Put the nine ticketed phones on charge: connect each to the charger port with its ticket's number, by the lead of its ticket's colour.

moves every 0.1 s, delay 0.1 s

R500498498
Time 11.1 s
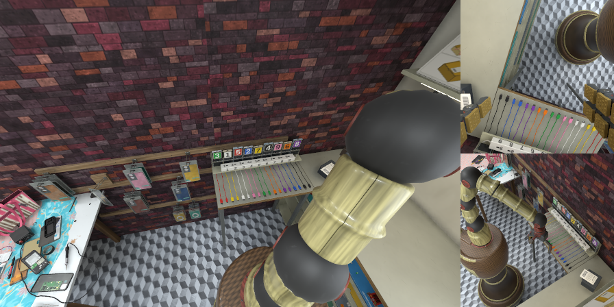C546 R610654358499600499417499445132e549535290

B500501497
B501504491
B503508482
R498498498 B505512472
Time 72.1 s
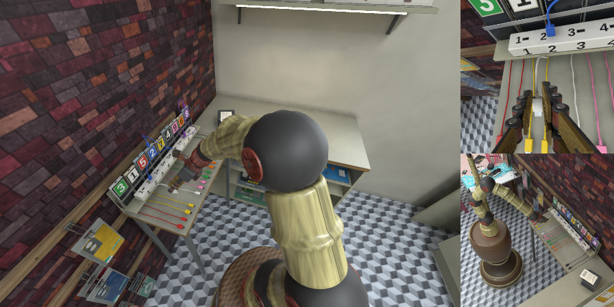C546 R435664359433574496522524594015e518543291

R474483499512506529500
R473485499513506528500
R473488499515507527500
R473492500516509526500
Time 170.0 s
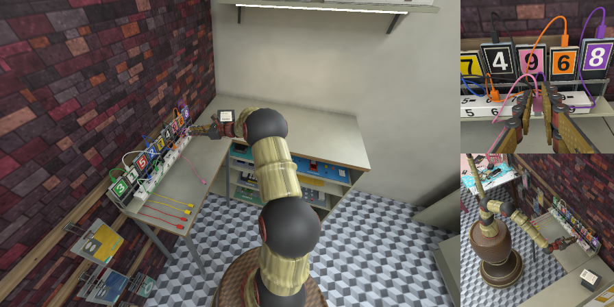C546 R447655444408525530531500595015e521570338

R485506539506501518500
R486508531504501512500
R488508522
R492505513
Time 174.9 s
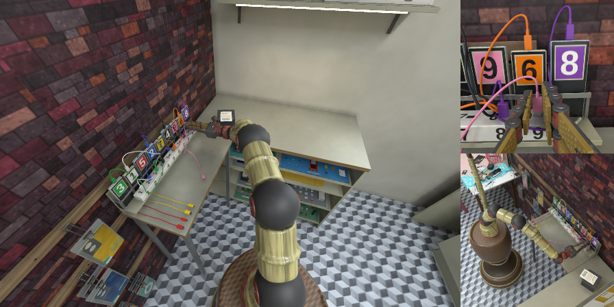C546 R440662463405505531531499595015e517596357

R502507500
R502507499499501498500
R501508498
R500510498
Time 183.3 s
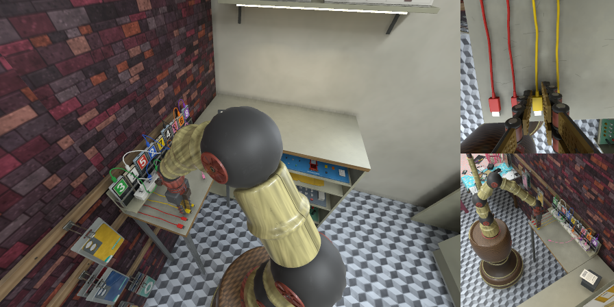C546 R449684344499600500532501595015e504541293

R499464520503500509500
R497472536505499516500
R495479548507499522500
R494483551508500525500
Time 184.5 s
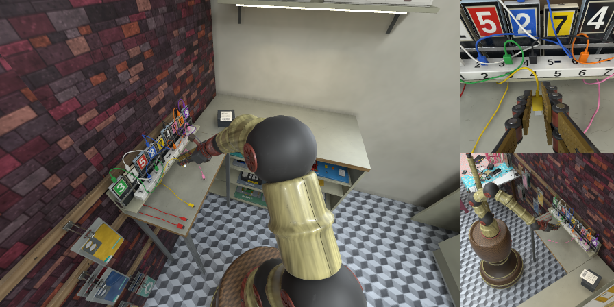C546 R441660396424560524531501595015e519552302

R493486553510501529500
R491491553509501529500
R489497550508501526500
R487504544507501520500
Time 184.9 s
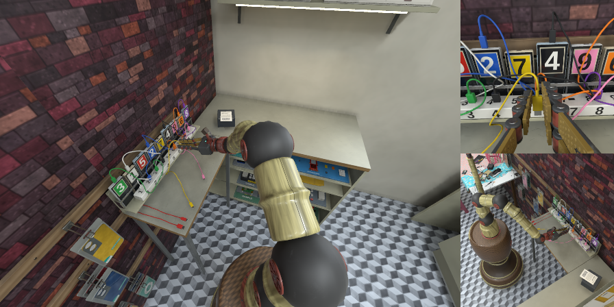C546 R438654419407522530531500595015e518568322

R487508536505501513500
R489508526502501507500
R491506516
R495503506
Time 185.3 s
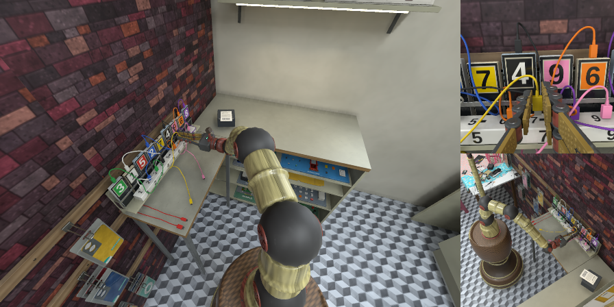C546 R434657435405500531531500595015e515585337

Re498514499
R499499499
hold
hold
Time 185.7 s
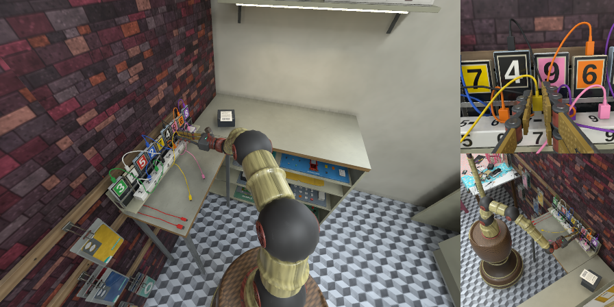C546 R432659437405500532532500595015e514588338

hold
hold
R499498498
hold
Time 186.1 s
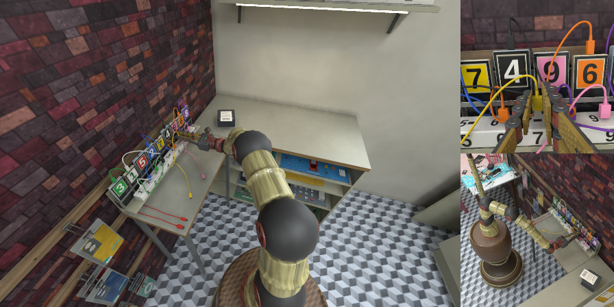C546 R432659437405500532532500595015e514588338

hold
hold
R500502498
R500506498501499500500
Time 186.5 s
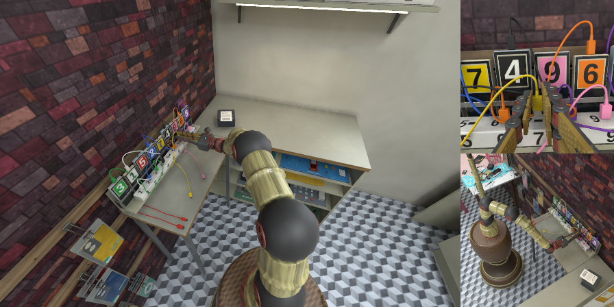C546 R432659437405500532532500595015e514588338

R500508498
R500507499
hold
hold
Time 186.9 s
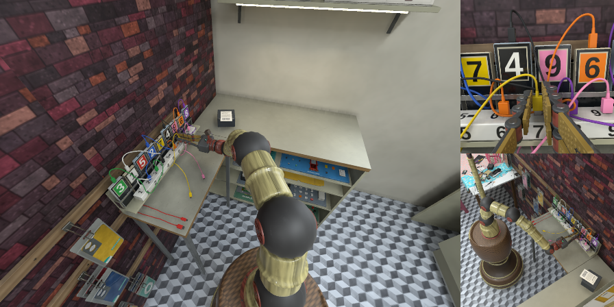C546 R432662437405499531531500595015e514590340

hold
R501504500
R502506500500500499500
R502507500
R501506499499501498500
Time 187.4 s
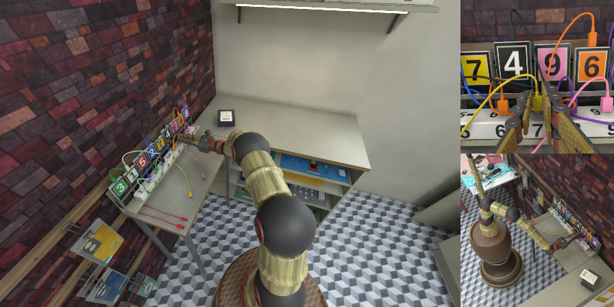C546 R432663437405499531531499595015e514591341

R501508499
R501509498499500498500
R500510497
R500510497
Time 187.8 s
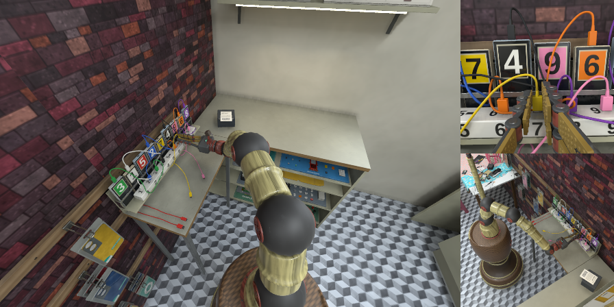C546 R432663438405499531531499595015e513592342

R500510497
R500509497
R500504498499500498500
R500500498499500499500
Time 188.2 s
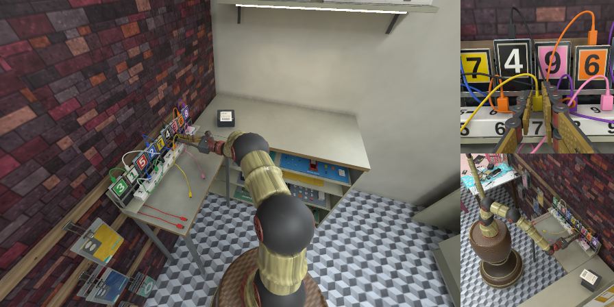C546 R431663438405498531531499595015e513592342

R500499498500500500500
R500499498500500500500
hold
hold
R499504498499500496500
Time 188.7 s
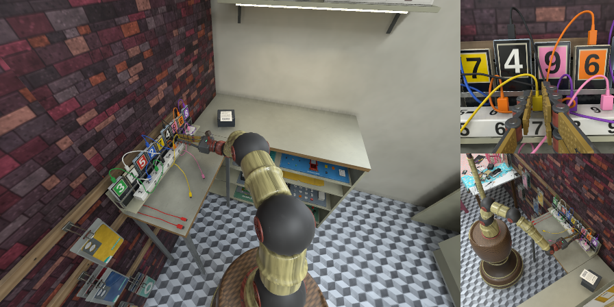C546 R432663437405498531531499595015e514592341

R499508498497500494500
R499511497497500494500
R500514497
hold
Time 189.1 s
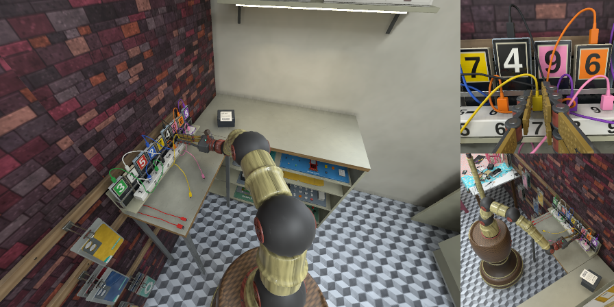C546 R431663438405503531531499595015e513590341

R500512497
R500505498498500498500
R500499499499500500500
R500497499
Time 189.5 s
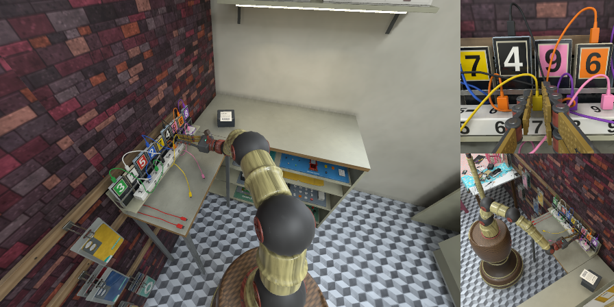C546 R431664438405503531531499595015e513591342

hold
hold
R501497498
hold
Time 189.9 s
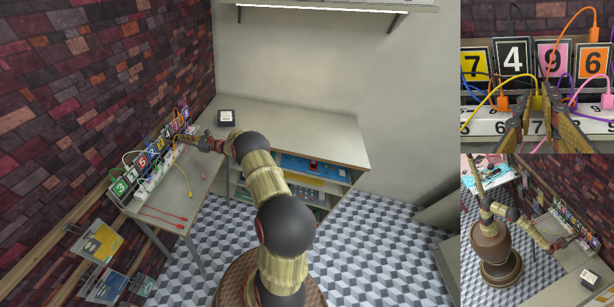C546 R432664437405503531531499595015e514590341

hold
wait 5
R501498498500500500510
R501498498500500500507
hold
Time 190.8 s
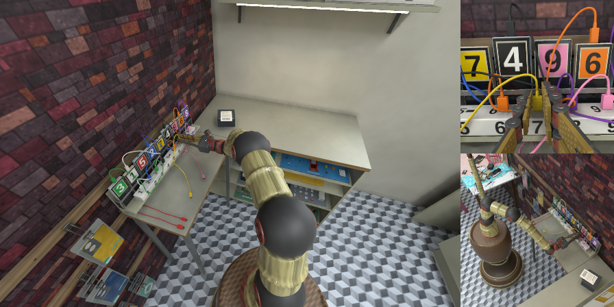C546 R432664437405503531531499595015e514590340

hold
hold
R500499499
R501499499
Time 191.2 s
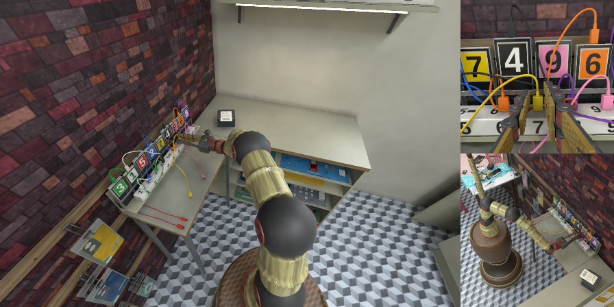C546 R432663437405503531531499595022e514590340

R510497496
R520494491
R528490481499500498500
R531488470498500495500
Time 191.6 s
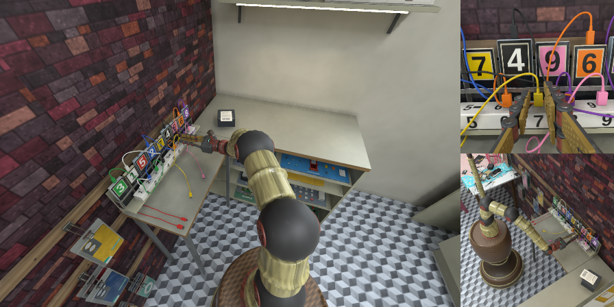C546 R438663434405503531531499595022e516588339

R528487459497500489500
R523487452495500484500
R520486449494500480500
R521487448494500478500
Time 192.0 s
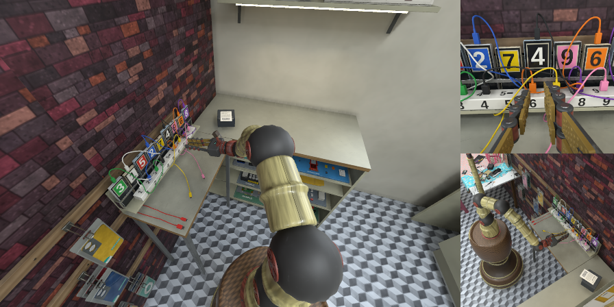C546 R448658417407521531532499595022e522573324

R523487448493499477500
R522487447492499476500
R521487447492499475500
R520489446493499475500
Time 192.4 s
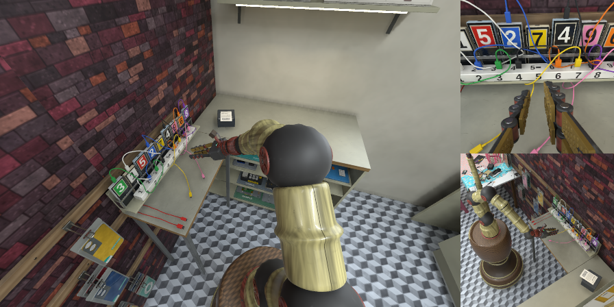C546 R457653396419552528532499595022e525553299

R517493444492498475500
R512497443492498475500
R506502443492498475500
R499507443492499476500
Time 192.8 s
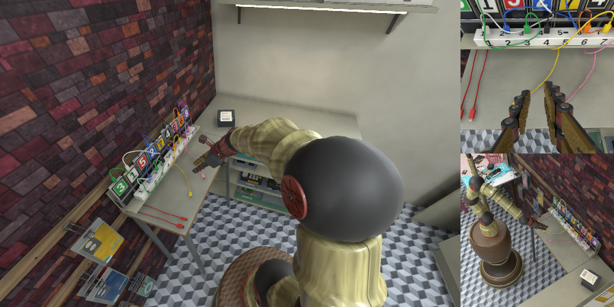C546 R463651373442579520530498595022e527541277

R493513445492499476500
R488517447492499476500e497495501
R485520448491498476500
R484520449492498477500
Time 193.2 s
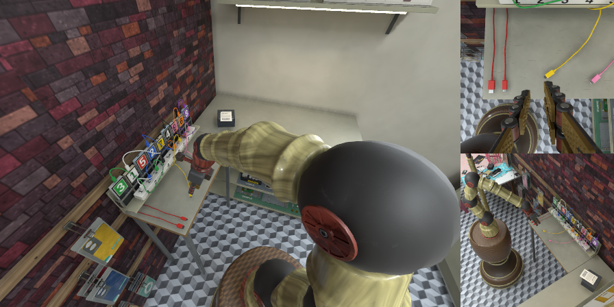C546 R460658350473596510528498596022e529536270

R484520451493499481500
R485519453495500486500
R488515461497500492500
R492510472498499497500
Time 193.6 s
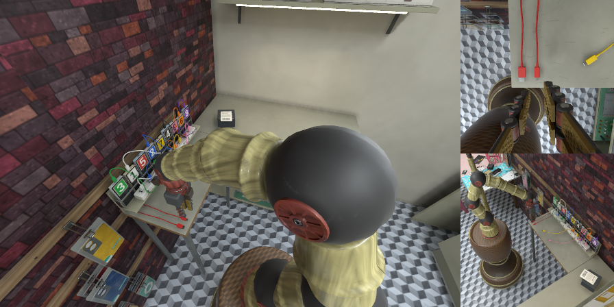C546 R454666331499600502527499596022e522536275

R497504485
hold
R500499499
R500499500
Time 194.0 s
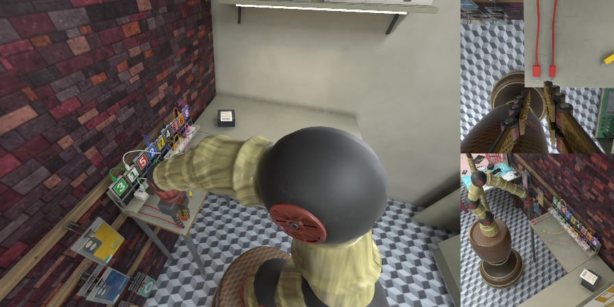C546 R452668325500600501527499596022e520536275

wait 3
R502498500
hold
hold
R501499500
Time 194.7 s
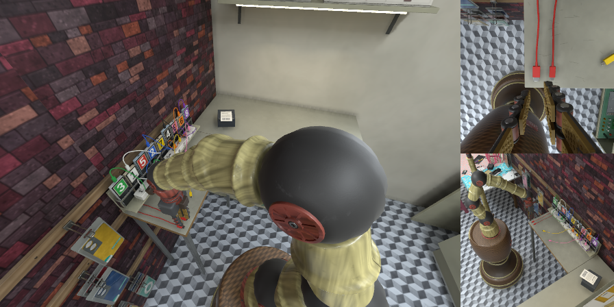C546 R452668326500600500527500596022e520536275

hold
R499502501500501500500
R494507502
R488515503500502500500
R482522505500503500500
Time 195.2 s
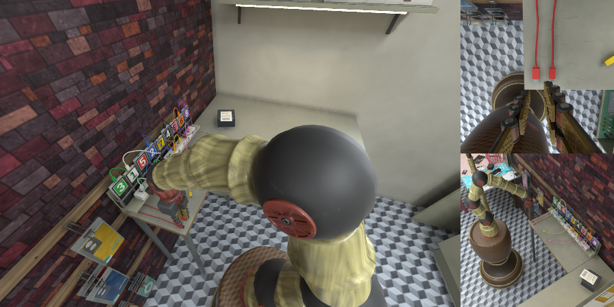C546 R451670326500600500527500596022e518537277

R482526505500504501500
R487526504500503501500
R494523502
R498517500
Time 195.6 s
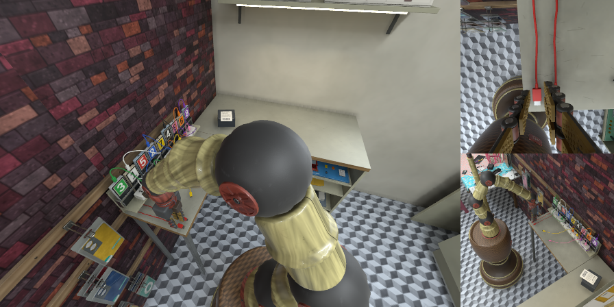C546 R444681328500600500532500595022e508540284

R501510499
R502504499
hold
hold
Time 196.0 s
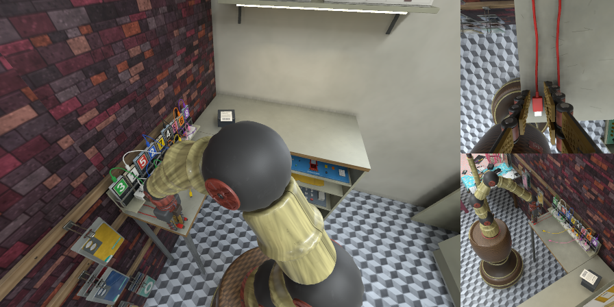C546 R443686328500600500532500595022e504542286

R501501500500500500490
R501500500500500500490
R501500500500500500490
hold
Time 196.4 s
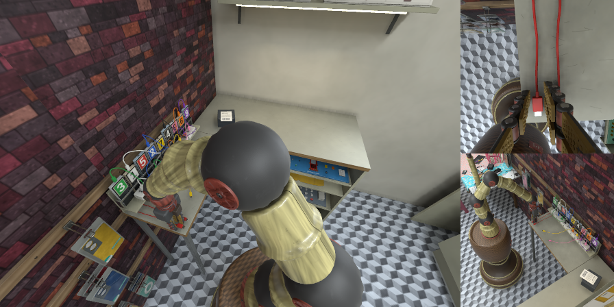C546 R443686328500600500532500595022e504542286

hold
R502500500500500501490
R502500500500500500492
R502500500500500500492
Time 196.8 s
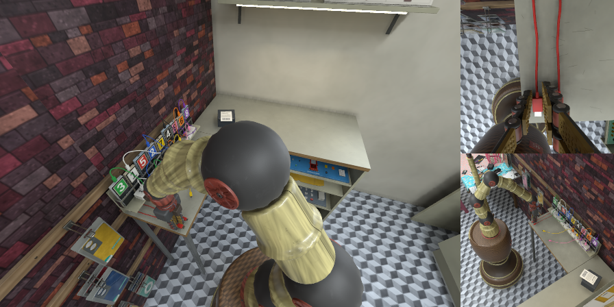C546 R443686328500600500532500595016e504542286

R502500499500500500492
hold
hold
hold
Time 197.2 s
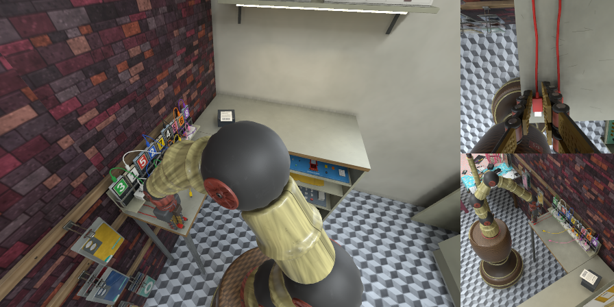C546 R443686328500600500532500595015e504542286

R502495500
R502486500
R501474503500500502500
R500464508499500504500
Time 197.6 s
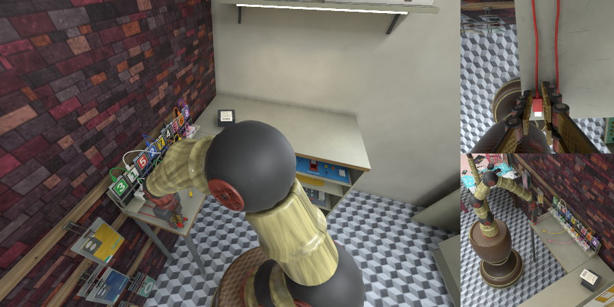C546 R443683328500600500532500595015e505542285

R498464520497500510500
R495471534494500519500
R493479545494500525500
R492483549497500528500
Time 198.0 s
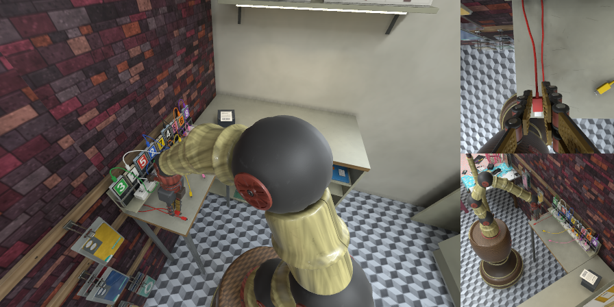C546 R441670339480598494531513594015e513539284

R492485548500501529500
R492485547502502530500
R492484547505502529500
R492485547507503529500
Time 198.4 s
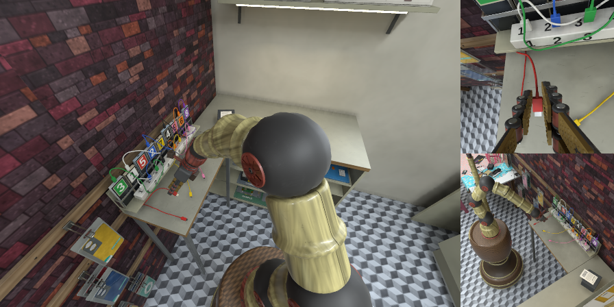C546 R437664359442581494524525594015e517542290

R492485547509504529500
R493485546511505528500
R493485545512506527500
R492486544514507526500
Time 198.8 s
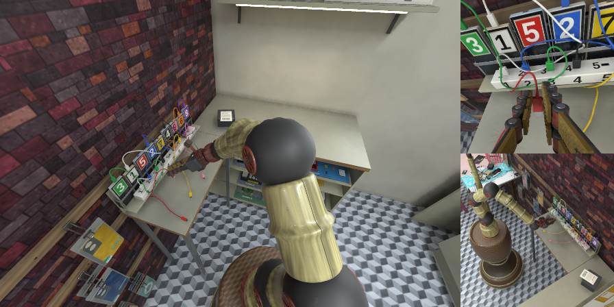C546 R433658379415552506519520596015e518550299

R491489544515508526500
R490493543516509525500
R488499542515510521500
R486506540513509516500
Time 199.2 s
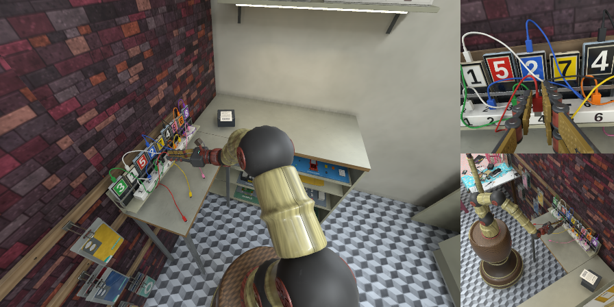C546 R429654398404516524525507596015e516563312

R485509532509506511500
R487510523
R491506513501501502500
hold
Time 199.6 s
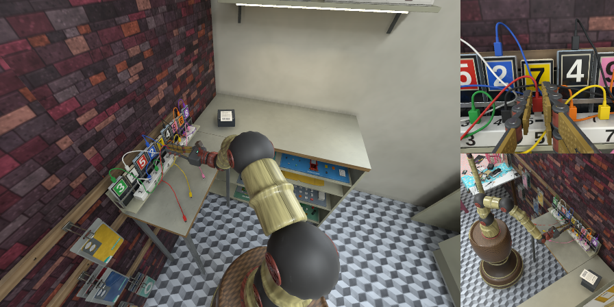C546 R424658411405500532532500595015e512577323

hold
hold
hold
hold
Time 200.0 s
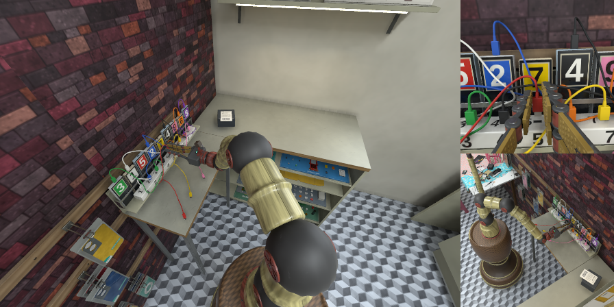C546 R424658412405500532532500595015e511578325

Re500509498
R499499499
hold
R500499499
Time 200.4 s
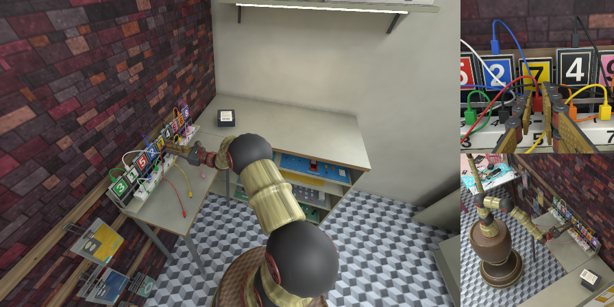C546 R423658412405500532532500595015e511579324

hold
hold
R501501499
R501505498500499500500
R501507498
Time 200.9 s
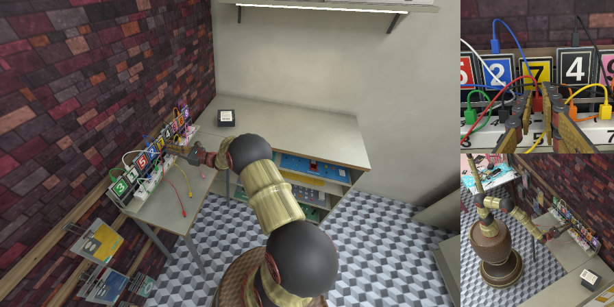C546 R423659412405500532532500595015e511579324

R501507499
hold
hold
R502503500
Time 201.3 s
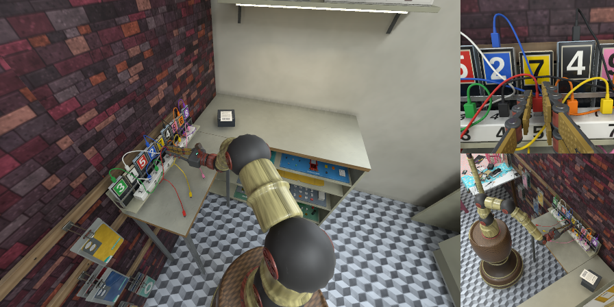C546 R423661411405499531531500595015e510581326

R502505501499501498500
R502506501
R502506500
R502508499
